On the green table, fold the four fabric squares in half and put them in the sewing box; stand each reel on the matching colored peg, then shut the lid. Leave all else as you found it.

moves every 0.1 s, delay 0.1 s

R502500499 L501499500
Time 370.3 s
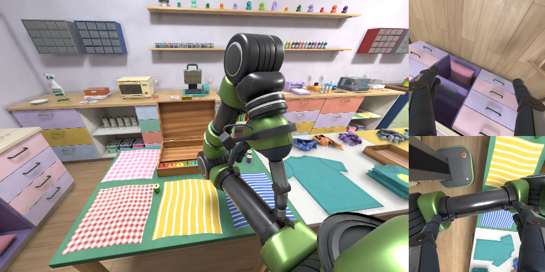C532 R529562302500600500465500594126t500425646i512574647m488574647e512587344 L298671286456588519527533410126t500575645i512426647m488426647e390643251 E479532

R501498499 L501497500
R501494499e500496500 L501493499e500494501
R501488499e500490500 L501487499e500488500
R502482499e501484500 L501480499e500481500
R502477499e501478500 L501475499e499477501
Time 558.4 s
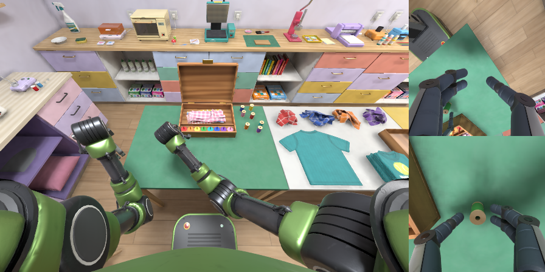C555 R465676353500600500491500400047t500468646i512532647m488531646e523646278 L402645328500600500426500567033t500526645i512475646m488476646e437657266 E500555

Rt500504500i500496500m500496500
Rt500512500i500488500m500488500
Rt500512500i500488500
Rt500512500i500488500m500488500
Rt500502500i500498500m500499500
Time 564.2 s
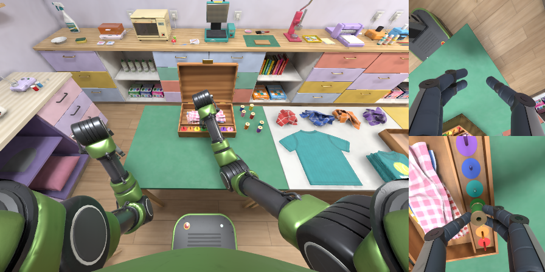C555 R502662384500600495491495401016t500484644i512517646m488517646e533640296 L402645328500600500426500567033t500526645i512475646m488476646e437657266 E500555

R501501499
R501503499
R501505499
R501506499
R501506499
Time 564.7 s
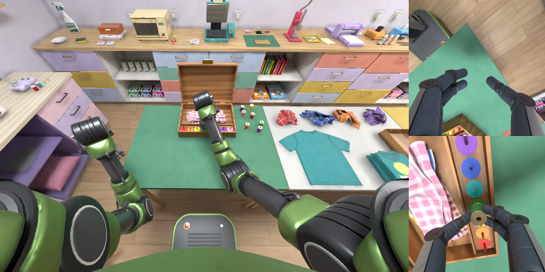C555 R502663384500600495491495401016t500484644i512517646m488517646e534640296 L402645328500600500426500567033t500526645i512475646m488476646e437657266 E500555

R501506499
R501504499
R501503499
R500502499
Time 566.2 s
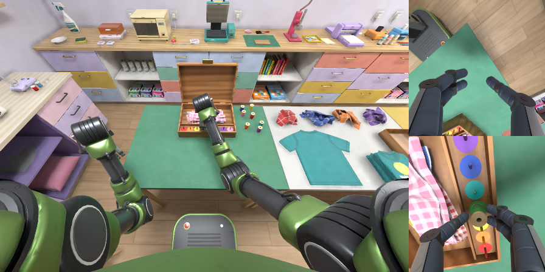C555 R502666384500600495491495401034t500475645i512526647m488525646e534641295 L402645328500600500426500567033t500526645i512475646m488476646e437657266 E500555

hold
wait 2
R501494499t500495501i500505500m500505501
R501488499
R502481500m500504500
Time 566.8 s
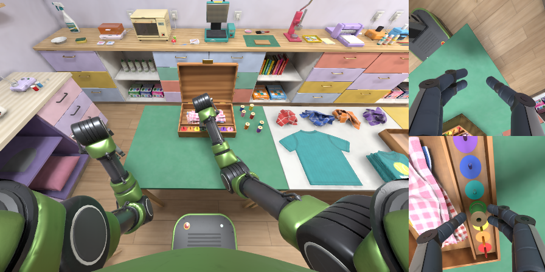C555 R502666384500600495491495401038t500472645i512527647m488527647e534641295 L402645328500600500426500567033t500526645i512475646m488476646e437657266 E500555

R504477500501501501500t500498500
R510476500502502500500
R516479500503503500500
R517484500503504500500
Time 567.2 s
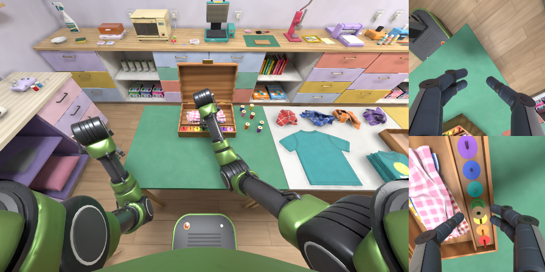C555 R504657384500600497490497401046t500468646i512531647m488531647e534639297 L402645328500600500426500567033t500526645i512475646m488476646e437657266 E500555

R515489500503503500500
R509493500
hold
hold
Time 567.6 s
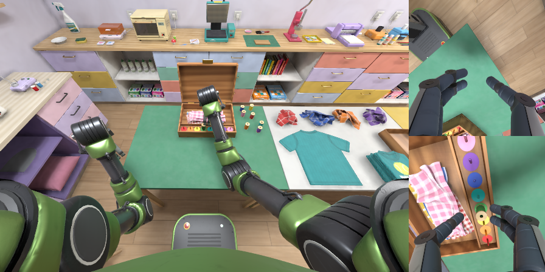C555 R509654385499600500486500401046t500468646i512531647m488531647e535640297 L402645328500600500426500567033t500526645i512475646m488476646e437657266 E500555

hold
B501499500
B507494500
R501500499500501500500 B519484500
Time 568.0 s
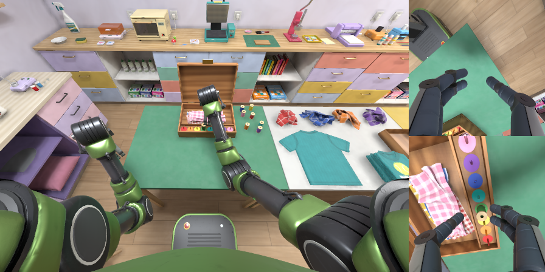C555 R509654385500600500486500401046t500468646i512531647m488531647e535640297 L402645328500600500426500567033t500526645i512475646m488476646e437657266 E500555

B530475500
B535470499
B533472499
L500499499 B525479500
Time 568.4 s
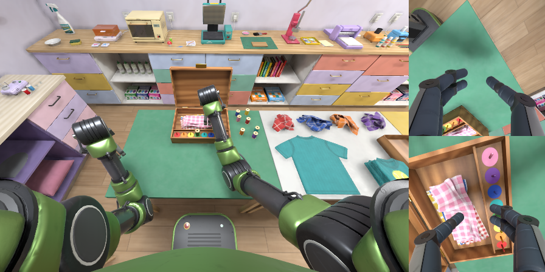C555 R509655385499600500485500401046t500468646i512531647m488531647e534640296 L402645328500600500426500568033t500526645i512475646m488476646e436656265 E500555

B512490500
hold
hold
hold
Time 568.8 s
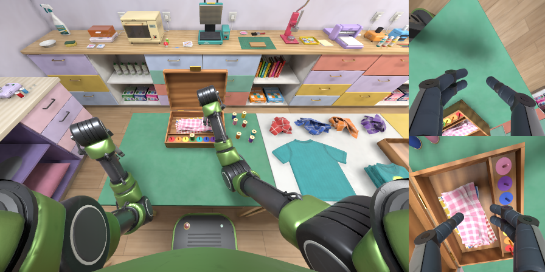C555 R509653384500600500486500401046t500468646i512531647m488531647e535640297 L402645327500600500426500567033t500526645i512475646m488476646e437657266 E500555

hold
hold
hold
hold
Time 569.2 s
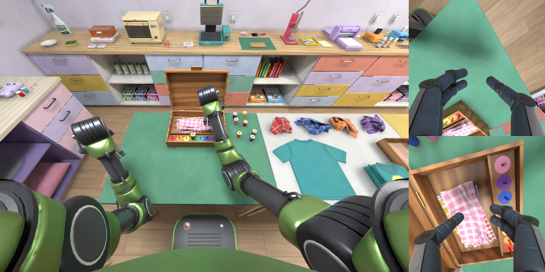C555 R509654385500600500486500401046t500468646i512531647m488531647e535640297 L402645328500600500426500567033t500526645i512475646m488476646e437656266 E500555

hold
hold
hold
hold
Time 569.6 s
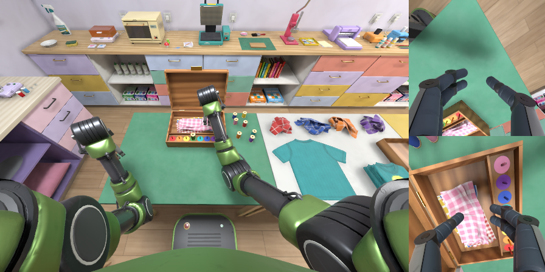C555 R509654385500600500486500401046t500468646i512531647m488531647e535640297 L402645328500600500426500567033t500526645i512475646m488476646e437657267 E500555

R509500497500502500500
R519499494500504500500
R535499490500507500500
R548499487500509500500
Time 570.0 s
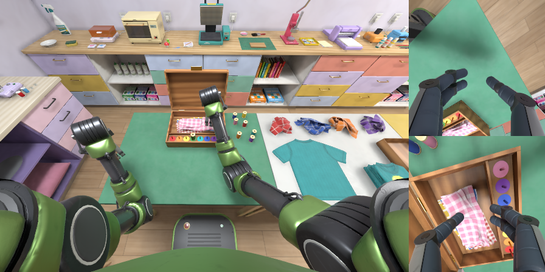C555 R515654383500600500481500402046t500468646i512531647m488531647e538641296 L402645328500600500426500567033t500526645i512475646m488476646e437657266 E500555

R555500485500511500500
R557500485500512500500
R556501486500512500500
R555504487500512500500
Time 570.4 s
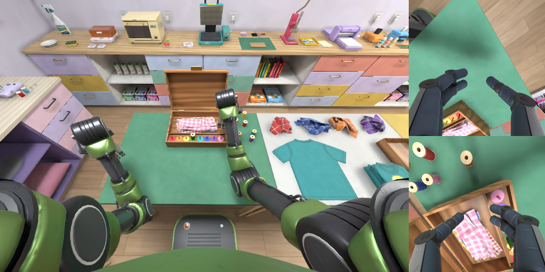C555 R534654378499600500467500406046t500468646i512531647m488531647e546646291 L402645328500600500426500567033t500526645i512475646m488476646e437657266 E500555

R553512491500512500500
R549520494500512500500
R539520497500510500500
R527515499500507500500
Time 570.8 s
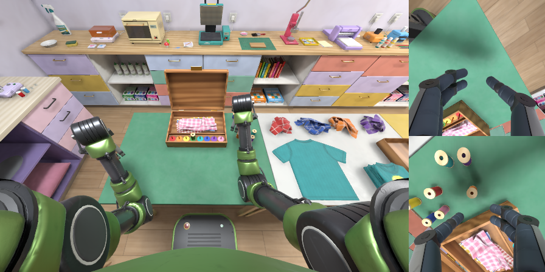C555 R552660376499600501454500411046t500468646i512531647m488531647e552649286 L402645328500600500426500567033t500526645i512475646m488476646e437657266 E500555

R514508499500504499500
R506503500500502499500
hold
R500499499
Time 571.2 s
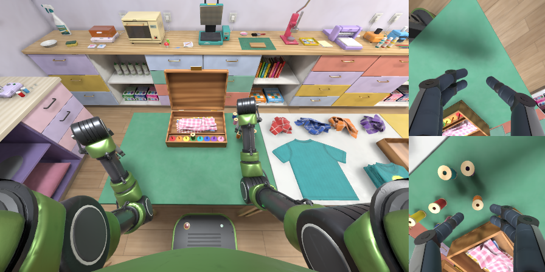C555 R556662376499600500450500413046t500468646i512531647m488531647e554650285 L402645328500600500426500567033t500526645i512475646m488476646e437657266 E500555

hold
R500500499
R501506499
R502514499
R502523498
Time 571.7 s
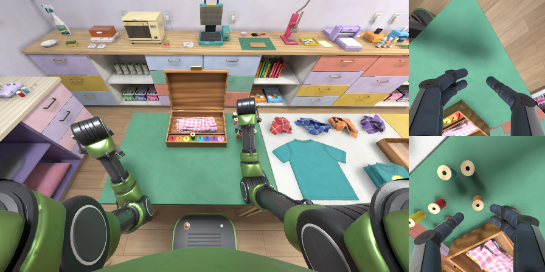C555 R556664376500600500450500413046t500468646i512531647m488531647e554650285 L402645328500600500426500567033t500526645i512475646m488476646e437657266 E500555

R502528498
R501527498
R500522499
R500513499
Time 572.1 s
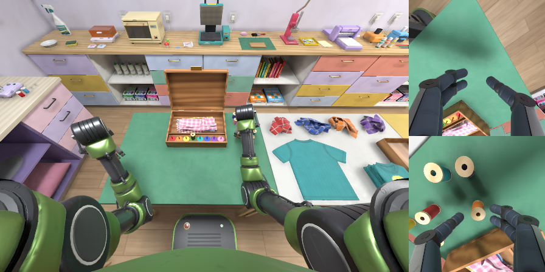C555 R556674376500600500450500413046t500468646i512531647m488531647e554652281 L402645328500600500426500567033t500526645i512475646m488476646e437657266 E500555

hold
hold
hold
Rt500505500i500495500m500496500
Rt500512500i500488500m500488500
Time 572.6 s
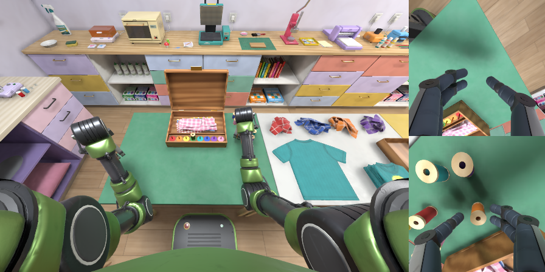C555 R556676375500600500450500413045t500468646i512531647m488530647e554652280 L402645328500600500426500567033t500526645i512475646m488476646e437657266 E500555

Rt500512500i500488500m500488500
Rt500512500i500487500m500488500
Rt500504499i500497499m500498499
Rt500508497i500494498m500495498
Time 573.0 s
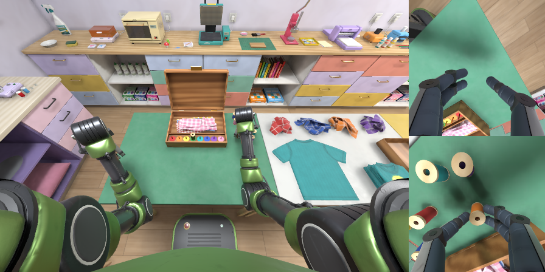C555 R556676375500600500450500413021t500481646i512519647m488518647e554652280 L402645328500600500426500567033t500526645i512475646m488476646e437657266 E500555

Rt500511495i500491496m500493497
Rt500512495i500489496m500491497
Rt500510496i500489496m500492498
Rt500506499i500492498m500495499
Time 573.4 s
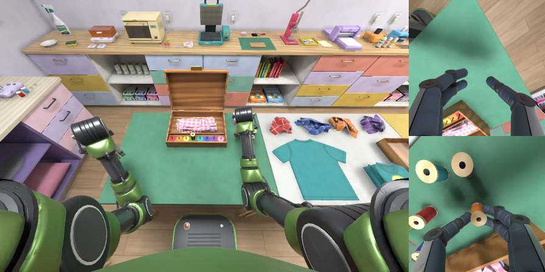C555 R556676375500600500450500413017t500484644i512518646m488516645e554652280 L402645328500600500426500567033t500526645i512475646m488476646e437657266 E500555

hold
hold
Rt500507498i500493498
hold
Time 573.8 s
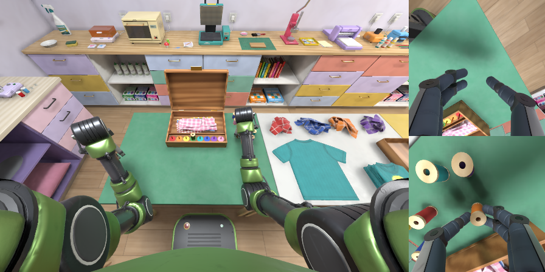C555 R556675375500600500450500413017t500483645i512518646m488516646e554652280 L402645328500600500426500567033t500526645i512475646m488476646e437657266 E500555

hold
R501488499
R500475499500499500500
R498460499500498500500
R495452499499497500500
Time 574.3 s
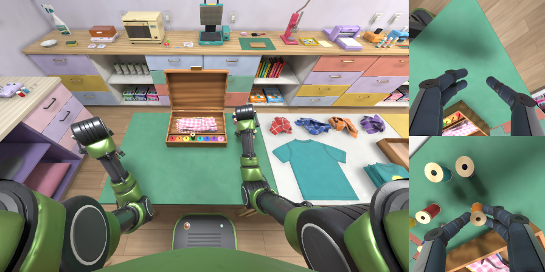C555 R556668375500600500451500413017t500483645i512518646m488516646e554651283 L402645328500600500426500567033t500526645i512475646m488476646e437657266 E500555

R485450498499495500500
R474454496499492500500
R462466494499491500500
R454479494499492500500
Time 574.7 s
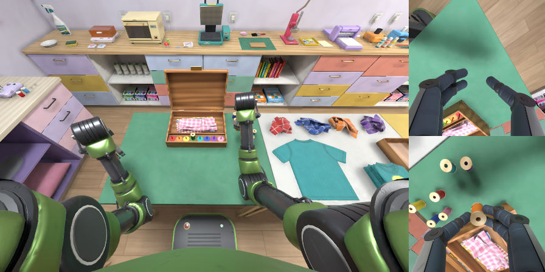C555 R548652375500600499459499409017t500483645i512518646m488516646e550647290 L402645328500600500426500567033t500526645i512475646m488476646e437657266 E500555

R449490493499492501500
R446496493499493501500
R444499493500493501500
R444499493500493501500
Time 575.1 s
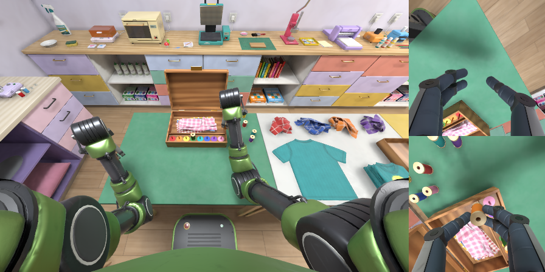C555 R528649373499600498468498405017t500483645i512518646m488516646e543646291 L402645328500600500426500567033t500526645i512475646m488476646e437657266 E500555

R443499493500493501500
R443499493500493500500
R443500492500493500500
R443500492499493501500
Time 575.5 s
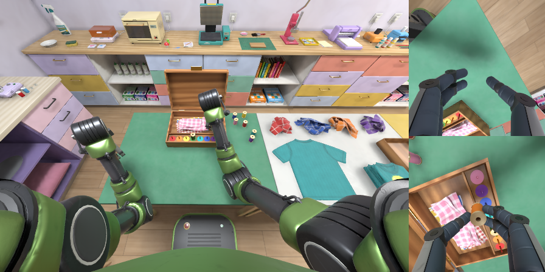C555 R510649371500600498475498403017t500483645i512518646m488516646e536644291 L402645328500600500426500567033t500526645i512475646m488476646e437657266 E500555

R444499493499493501500
R445499493500494501500
R445499493500494501500
R445500492500493501500
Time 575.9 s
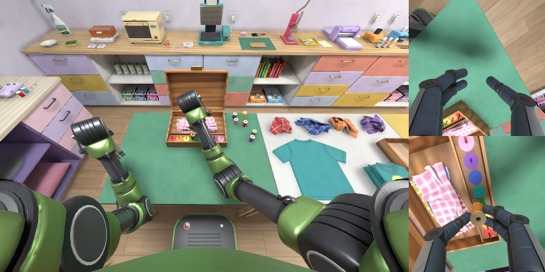C555 R489649369500600497483497401017t500483645i512518646m488516646e527641292 L402645328500600500426500567033t500526645i512475646m488476646e437657266 E500555

R447504493500493501500
R452509494500495501500
R466516495500497501500m500494498
R481519497t500508497i500492498
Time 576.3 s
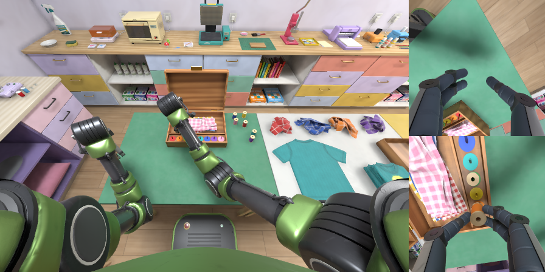C555 R468653366499600497491497400017t500483645i512518646m488516646e517636292 L402645328500600500426500567033t500526645i512475646m488476646e437657266 E500555

R494515498t500506498i500493498m500495498
hold
hold
hold
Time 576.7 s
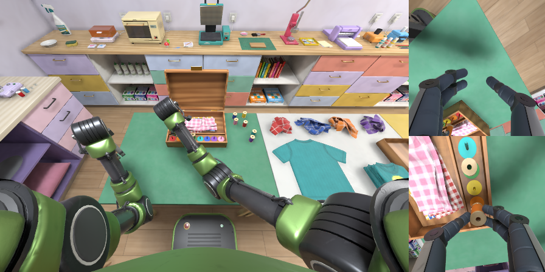C555 R466657366499600497491497400017t500483645i512518647m488516645e517636290 L402645328500600500426500567033t500526645i512475646m488476646e437657266 E500555

R500501499
R500503499
R500505498
R500506498
R501507499
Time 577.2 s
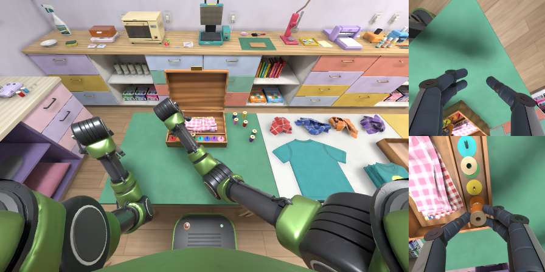C555 R466658366499600497491497400017t500483645i512518647m488516645e517637290 L402645328500600500426500567033t500526645i512475646m488476646e437657266 E500555

R501507499
R501508499
R501509499
R501510499
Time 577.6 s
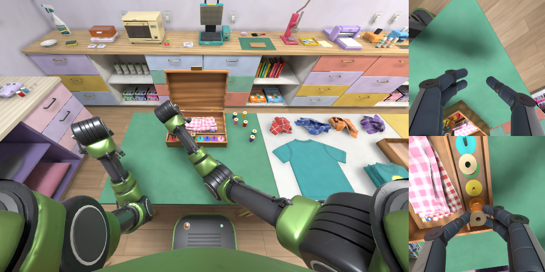C555 R466661366499600497491497400017t500483645i512518647m488516645e518638289 L402645328500600500426500567033t500526645i512475646m488476646e437657266 E500555

R501510499
R501508499
R501506499
R501504499
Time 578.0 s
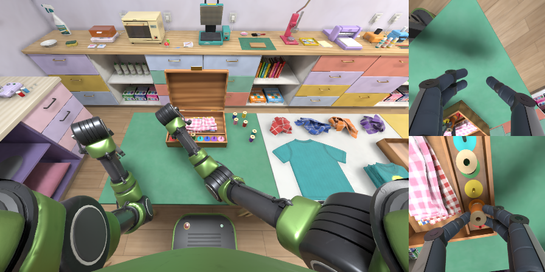C555 R466665366499600497491497400017t500483645i512518647m488516645e518638289 L402645328500600500426500567033t500526645i512475646m488476646e437657266 E500555

hold
hold
hold
Rt500503499i500497499m500497499
Rt500501500i500499500m500499500
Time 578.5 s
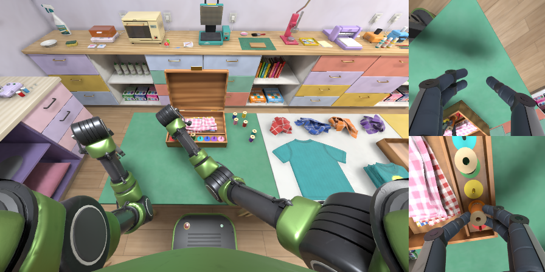C555 R466666366499600497491497400018t500482645i512518647m488516646e519639288 L402645328500600500426500567033t500526645i512475646m488476646e437657267 E500555

Rt500498500i500502500m500502500
Rt500497500i500503500m500503500
Rt500496500i500504500m500504500
Rt500492500i500508500m500509500
Rt500490500i500509500m500510501
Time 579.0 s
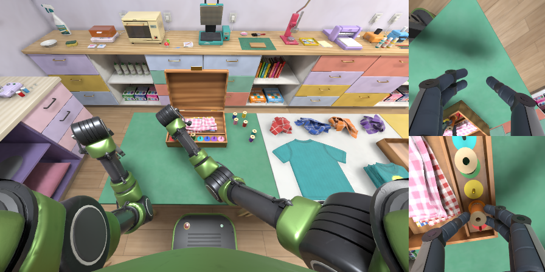C555 R466666366499600497491497400025t500479645i512521647m488520646e519639288 L402645328500600500426500567033t500526645i512475646m488476646e437657266 E500555

hold
Rt500495500m500505501
hold
hold
hold
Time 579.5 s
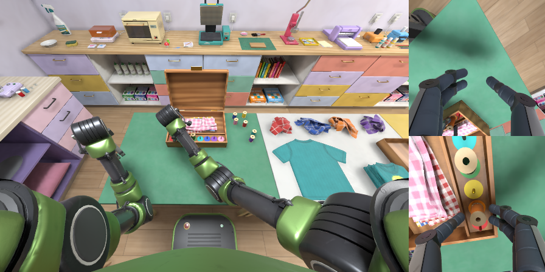C555 R466666366499600497491497400043t500469645i512530647m488529647e519639288 L402645328500600500426500567033t500526645i512475646m488476646e437657266 E500555

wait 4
R501485499
R504471499500501500500
R515462500500504500500
R530465500500507499500
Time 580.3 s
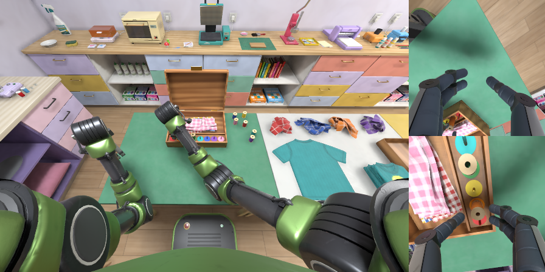C555 R468658366499600497490497401043t500469645i512530647m488529647e518637290 L402645328500600500426500567033t500526645i512475646m488476646e437657266 E500555

R544475501500512499500
R554488501500515500500
R558497500500517500500
R560501500500517499500
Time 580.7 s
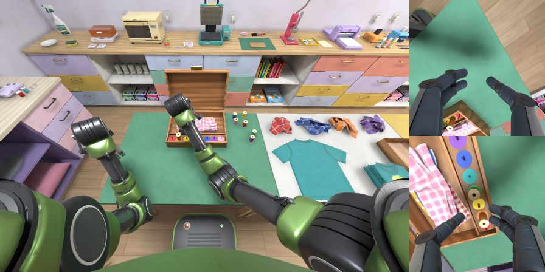C555 R485652367498600498473497404043t500469645i512530647m488529647e524640290 L402645328500600500426500567033t500526645i512475646m488476646e437657266 E500555

R560502501500517499500
R560503501500517499500
R560503501500517499500
R560503500500518499500
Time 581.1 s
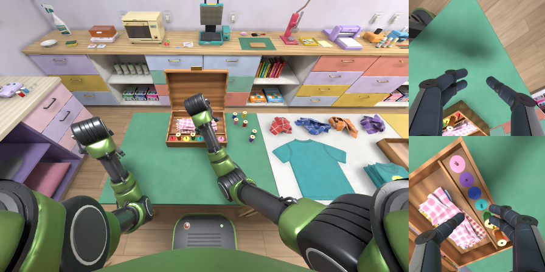C555 R507653367498600498453498412043t500469645i512530647m488529647e533645289 L402645328500600500426500567033t500526645i512475646m488476646e437657266 E500555

R559502501500518499500
R558503501500517499500
R558502501501517499500
R559503500501517499500
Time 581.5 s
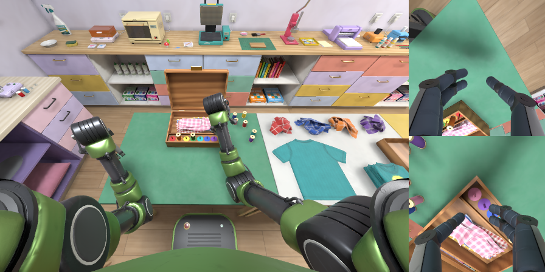C555 R528654367499600499434498425043t500469645i512530647m488529647e541647288 L402645328500600500426500567033t500526645i512475646m488476646e437657266 E500555

R560502501500517499500
R560503501500517499500
R560503501500517499500
R559503500501518499500
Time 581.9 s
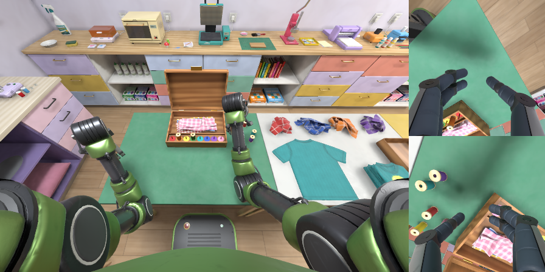C555 R550655368499600499420499441043t500469645i512530647m488529647e549648288 L402645328500600500426500567033t500526645i512475646m488476646e437657266 E500555

R558505500501517499500
R555509500500516499500
R546515500500513499500
R534519500500509499500
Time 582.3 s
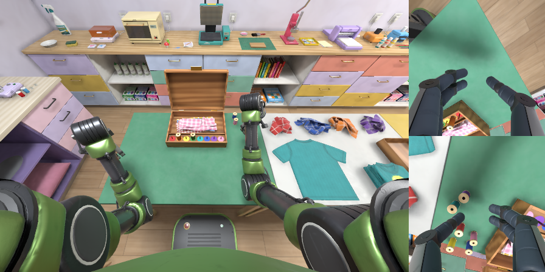C555 R570659368499600500409499458043t500469645i512530647m488529647e556649288 L402645328500600500426500567033t500526645i512475646m488476646e437657266 E500555

R519515500
R508507499500502500500
hold
hold
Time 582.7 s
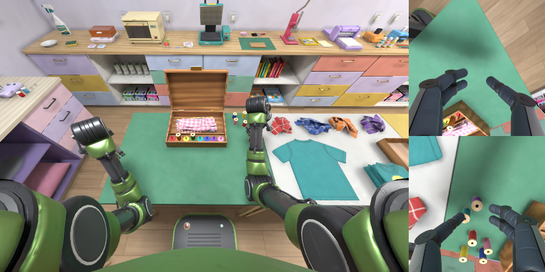C555 R575662368500600500407499462043t500469645i512530647m488529647e558649287 L402645328500600500426500567033t500526645i512475646m488476646e437657266 E500555

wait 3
R499500500
hold
hold
R500499499
